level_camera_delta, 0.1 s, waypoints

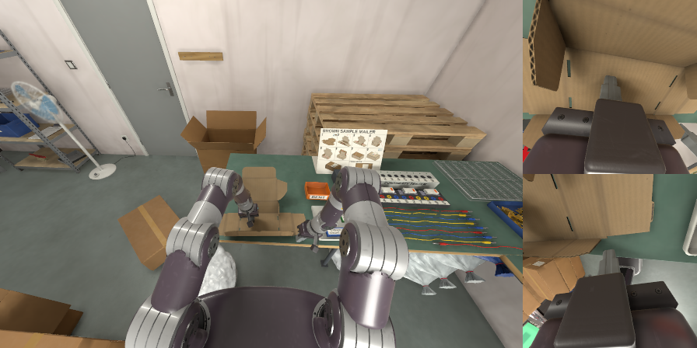R 178 808 380, -35 93 10, 94 34 3, 0. L -48 825 493, 16 98 9, 99 -16 2, 0. Base. Camera 841, 0 70 71, 100 0 0

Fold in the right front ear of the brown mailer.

R462503493500499500500 L500506500501500499500 B501501500
